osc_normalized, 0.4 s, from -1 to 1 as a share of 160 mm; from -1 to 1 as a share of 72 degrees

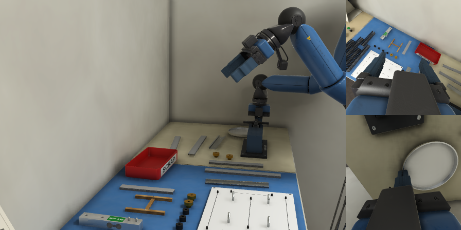R 479 -304 23, 2 0 -100, 99 10 2, 3. L 479 409 362, 68 33 -66, 43 -90 0, 94. Base. Camera 268 1574 497, 31 -93 -21, -95 -31 0

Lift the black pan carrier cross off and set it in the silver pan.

[0.001, 0.000, 0.005, 0.000, 0.000, 0.000, 0.58, 0.000, 0.000, 0.000, 0.000, 0.000, 0.000, -1.00, 0.000, 0.000, 0.000]
